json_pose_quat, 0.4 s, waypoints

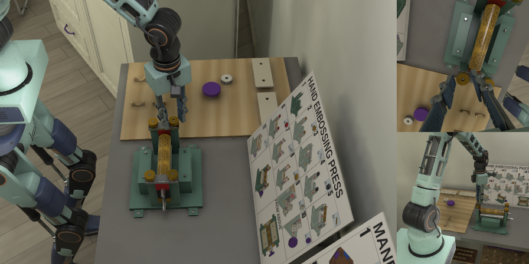R 494 -144 156, 0 -1 -100, -87 -50 0, 36. Base. Camera 575 -966 1046, -1 65 -76, 100 -2 -3
{"arm": {"position": [0.494, -0.144, 0.156], "rotation": [0.003, 0.865, -0.502, 0.004], "gripper": 0.036}, "base": [0.000, 0.000, 0.000]}

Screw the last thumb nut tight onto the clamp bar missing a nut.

{"arm": {"position": [0.494, -0.143, 0.156], "rotation": [0.002, 0.999, -0.046, 0.003]}}
